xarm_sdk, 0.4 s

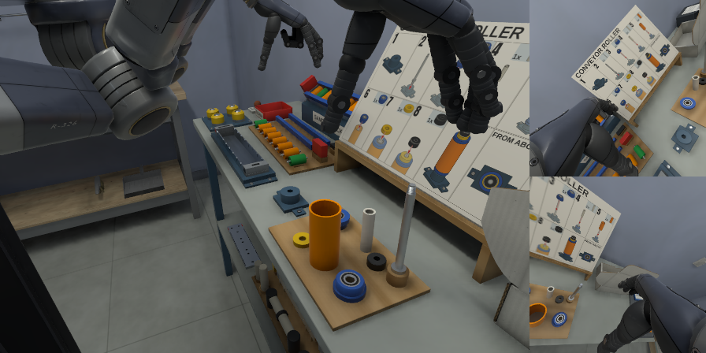R 489 -58 308, 0 0 -100, 100 0 0, 96, tips 15 -12 123, 21 106 124, 4 106 125, -13 107 122, -28 104 102. L 415 379 287, 0 0 -100, -100 0 0, 96, tips 15 12 123, 23 -106 124, 6 -106 125, -10 -40 66, -21 -39 60. Base. Camera 379 -351 412, -4 88 -48, 100 1 -7
right.set_servo_cartesian([489.4, -57.7, 307.6, -179.9, 0.1, 90.0])
right.set_gripper_position(850)
right.move_thumb(14.9, -12.0, 123.1)
right.move_index(21.1, 105.6, 124.2)
right.move_middle(3.9, 106.3, 125.3)
right.move_ring(-12.6, 106.7, 121.6)
right.move_little(-28.1, 104.4, 102.2)
left.set_servo_cartesian([415.1, 379.0, 287.2, 179.9, -0.2, -90.0])
left.set_gripper_position(850)
left.move_thumb(15.1, 12.3, 123.0)
left.move_index(23.2, -105.6, 124.3)
left.move_middle(5.9, -106.2, 125.3)
left.move_ring(-10.0, -40.3, 66.4)
left.move_little(-21.0, -38.6, 59.9)
base.move(0.0, 0.0, 0.0)

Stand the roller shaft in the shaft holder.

right.set_servo_cartesian([490.4, -57.1, 307.1, -179.9, 0.1, 90.0])
left.set_servo_cartesian([431.6, 330.9, 285.2, 179.8, -0.3, -94.3])
left.set_gripper_position(637)
left.move_thumb(15.2, -4.3, 124.4)
left.move_index(24.1, -86.8, 125.3)
left.move_middle(5.9, -89.8, 125.3)
left.move_ring(-10.1, -40.5, 66.3)
left.move_little(-21.5, -39.3, 60.3)
